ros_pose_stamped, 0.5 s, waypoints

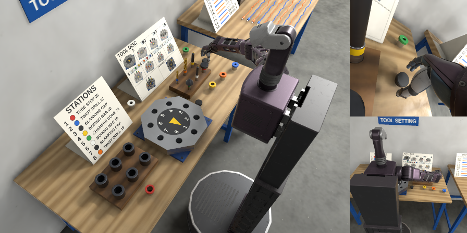R 525 -535 822, 0 0 -100, 83 -56 0, 60, tips 13 3 105, 20 76 106, 5 76 105, -8 34 56, -17 33 50. Base. Camera -42 730 1997, 32 -52 -79, -84 -54 1
pose: {position: {x: 0.5246, y: -0.5347, z: 0.8222}, orientation: {x: -0.883, y: -0.470, z: 0.001, w: 0.001}}
gripper: {position: 0.0602}
thumb: {thumb_x: 0.0126, thumb_y: 0.0028, thumb_z: 0.1051}
index: {index_x: 0.0198, index_y: 0.0756, index_z: 0.1056}
middle: {middle_x: 0.0052, middle_y: 0.0755, middle_z: 0.1052}
ring: {ring_x: -0.0082, ring_y: 0.0340, ring_z: 0.0557}
little: {little_x: -0.0173, little_y: 0.0329, little_z: 0.0500}
base: {forward: 0.0000, left: 0.0000, turn_left: 0.000}

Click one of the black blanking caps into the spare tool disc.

pose: {position: {x: 0.5249, y: -0.5347, z: 0.8086}, orientation: {x: -0.883, y: -0.470, z: 0.001, w: 0.001}}
gripper: {position: 0.0605}
thumb: {thumb_x: 0.0127, thumb_y: 0.0026, thumb_z: 0.1050}
index: {index_x: 0.0198, index_y: 0.0760, index_z: 0.1056}
middle: {middle_x: 0.0052, middle_y: 0.0752, middle_z: 0.1053}
ring: {ring_x: -0.0084, ring_y: 0.0342, ring_z: 0.0555}
little: {little_x: -0.0178, little_y: 0.0330, little_z: 0.0501}
base: {forward: -0.0002, left: 0.0001, turn_left: 0.000}
